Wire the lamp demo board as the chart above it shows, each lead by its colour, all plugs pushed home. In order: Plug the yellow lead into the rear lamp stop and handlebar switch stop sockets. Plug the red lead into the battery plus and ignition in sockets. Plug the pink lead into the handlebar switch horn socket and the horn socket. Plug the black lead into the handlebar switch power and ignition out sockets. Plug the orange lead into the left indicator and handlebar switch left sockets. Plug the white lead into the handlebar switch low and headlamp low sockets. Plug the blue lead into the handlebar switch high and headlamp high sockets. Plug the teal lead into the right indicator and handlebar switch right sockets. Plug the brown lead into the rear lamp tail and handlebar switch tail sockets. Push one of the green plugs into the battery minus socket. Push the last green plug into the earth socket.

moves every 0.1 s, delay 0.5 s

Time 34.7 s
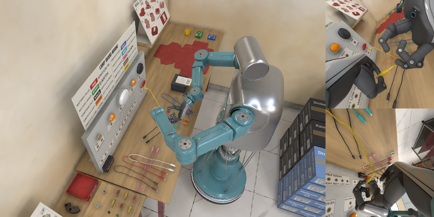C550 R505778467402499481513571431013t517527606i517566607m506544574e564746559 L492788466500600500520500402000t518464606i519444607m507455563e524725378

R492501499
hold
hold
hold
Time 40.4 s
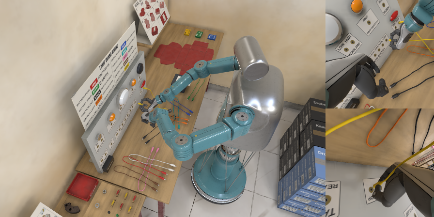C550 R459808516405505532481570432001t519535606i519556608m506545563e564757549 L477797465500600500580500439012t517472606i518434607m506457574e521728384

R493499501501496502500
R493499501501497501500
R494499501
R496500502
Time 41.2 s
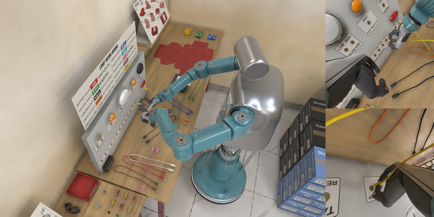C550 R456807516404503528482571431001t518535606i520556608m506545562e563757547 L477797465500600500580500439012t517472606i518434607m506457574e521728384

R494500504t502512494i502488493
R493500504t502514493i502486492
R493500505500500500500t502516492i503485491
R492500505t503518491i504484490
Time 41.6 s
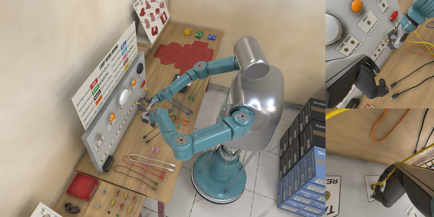C550 R454807517404503528482571431002t518534606i520556607m506545562e563756545 L478797465500600500580500439012t517472606i518434607m506457574e521728384

R491500506t503518490i504483489
R491501506
Rt502519489
R494500505
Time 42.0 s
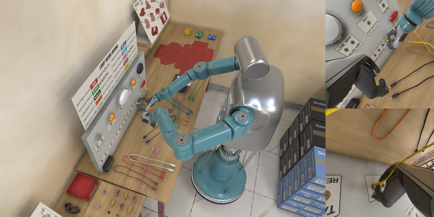C550 R453807517404503527482570431001t518534606i519556607m506545563e562756543 L478797465500600500580500439012t517472606i518434607m506457574e521728384

hold
hold
R496501503
R498500501
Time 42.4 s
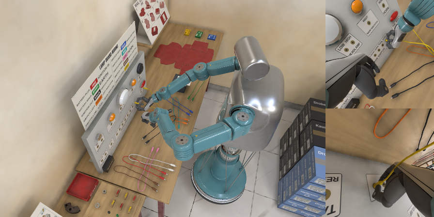C550 R452807518404503527483570431001t519534606i519556607m506545563e562756541 L478797465499600500580501439012t517472606i518434607m506457574e521728384

R500500500
R500500499
hold
hold
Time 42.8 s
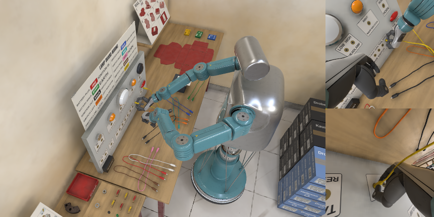C550 R452807518404503527483570431001t518534606i519556607m506545563e562756541 L478797465499600500580500439012t517472606i518434607m506457574e521728384

R500500499t501510495i502491495 L495502502499509501500
Rt500500499i500499500 L490504505497518502500
Rt500499500i500501500 L488506507496526504500
R502499498t500498500i500502500 L486506508496532505500
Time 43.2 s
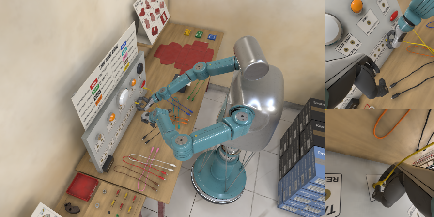C550 R452807518404503528482571431001t518534606i519556607m506545563e562756542 L478797465500600500580500439012t517472606i518434607m506457574e521728384

R510496492t500497500i500502499 L485505507497533506500
R519492487t500497500i500503500 L487504507498532507500
R532486488t499493501i498509500m500499504 L490504506498528506500
R542481493499500500500t499496500m500499506 L493504504499521505500
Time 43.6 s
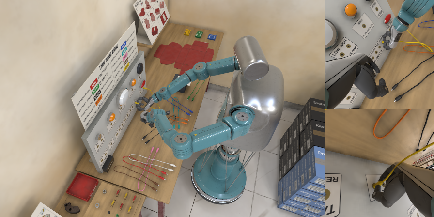C550 R452807517404503528482570431002t519533606i519556608m506545563e562756542 L474799467496600497563500422012t517472606i518434607m506457574e520728387

R547480509498500498500m500500506 L496502503500512503500
R546480526497500495500m500500506
R544481536497499493500m500500505e525474553
R543482539496499492500m500499504e529470549
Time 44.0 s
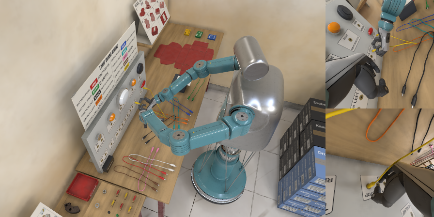C550 R460804513404503527483571431009t519529607i518561607m506545564e565755552 L468801469486599497522500403012t517472606i518434607m506457574e518731392

R542482539496500492500e533469545
R542481539497500491500
R542482540497499490500m500500501
R542482540497499490500 L500500500
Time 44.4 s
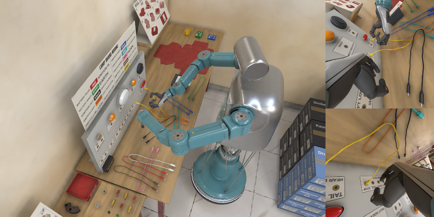C550 R480796522404510527487569429014t518527606i517566607m506544572e574749574 L467801470484599499512501401012t517472606i518434607m506457574e518734393

R539484536498499491500
R534485532499499491500
R526488525499500492500
R518492518499500494500
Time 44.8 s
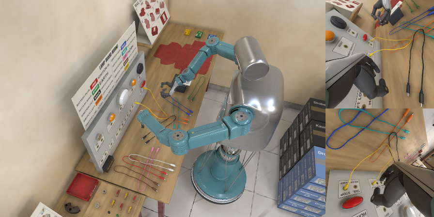C550 R499788538406524525497566425013t518527606i517567607m506543574e589735592 L467801470484599499512501401012t517472606i518434607m506457574e518734393

R510496511
hold
hold
hold
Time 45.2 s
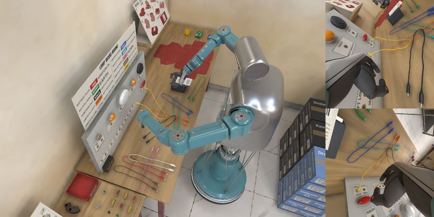C550 R514782551409536523506565424013t518527606i517567607m506543574e605722600 L467801470483599499512501401012t517472606i518434607m506457574e518734393

hold
hold
B501506500
B504519500
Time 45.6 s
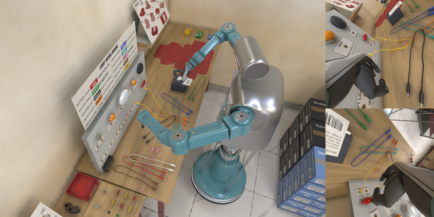C550 R516781554410538523508564424013t518527606i517567607m506543574e609720601 L467801470484599499512500401012t517472606i518434607m506457574e518734393

B507533500
B509544500
B510551501
B511556501
B511556500
B510553500
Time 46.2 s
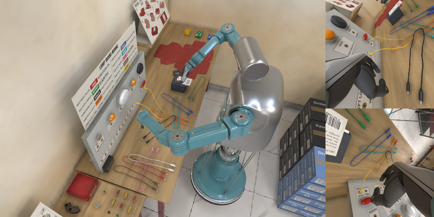C550 R514781550410538523508564423013t518527606i517567607m506543574e605720594 L465801466483599498512500401012t517472606i518434607m506457574e514733387

B509545500
B507535500
B505523500
B502510500
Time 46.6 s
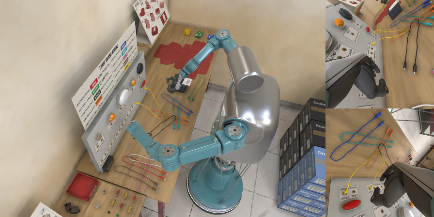C550 R501781528410538523508564424013t518527606i517567607m506543574e592720573 L452801445483599498512500401012t517472606i518434607m506457574e502733365

hold
hold
hold
hold
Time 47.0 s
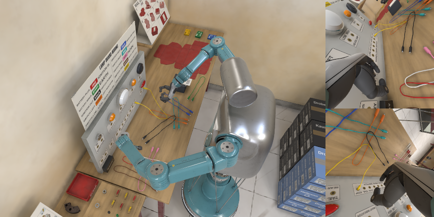C550 R492781511410538523508564424013t518527606i517567607m506543574e583720558 L442801427484599499512501401012t517472606i518434607m506457574e493734350

hold
hold
hold
L499510501t500499500
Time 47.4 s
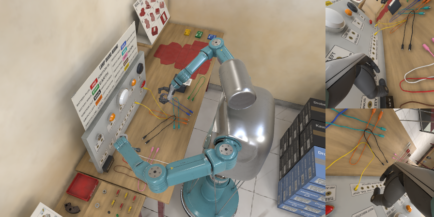C550 R492781511410538523508564424013t518527606i517567607m506543574e584720558 L442801427483599498512500401012t517472606i518434607m506457574e493734350

L499521501t500495499i500504499m500500499
L499528502500501500500t500498500i500502500m500500501
L498531502t500496499i500504499m500500499
L498532503500502501500t501491497i502508497m500500497
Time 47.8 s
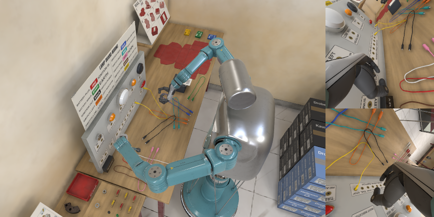C550 R491781511410538523508564424013t518527606i517567607m506543574e583720558 L442801427483599498512500401012t517472606i518434607m506457574e493734350

L498532502t500501500i500501500m499500500
L499532502t500503501i500498501m500500502
L499531502499501501500
L499527502i499498501e503515515
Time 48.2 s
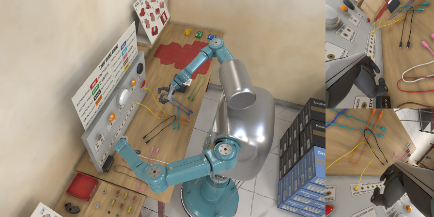C550 R491781511410538523508564424013t518527606i517567607m506543574e583720558 L442810427484599499511500401008t517469606i518436607m507457574e494740354

L499523502500501500500e504512513
L500518500
L500513500
L500506500
